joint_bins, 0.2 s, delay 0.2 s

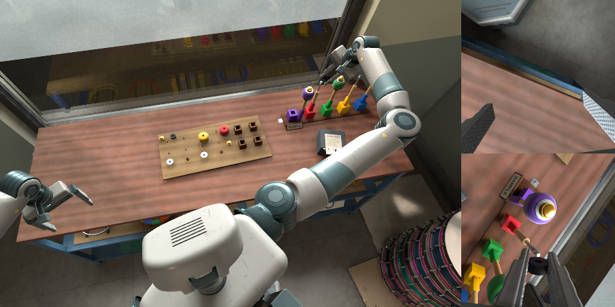R joints 74 105 -73 71 -77 72 -122, 357 -894 298, 39 -7 -92, 92 -4 39, 25. L joints 90 46 -86 110 -88 94 -116, 570 233 253, 0 0 -100, 0 100 0, 128. Torso joints 750. Base. Camera -17 -4 1176, 37 -32 -87, -67 -74 -1

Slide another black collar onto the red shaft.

137 134 114 134 138 108 147 31 127 128 128 128 127 128 128 255 130 128 128 128
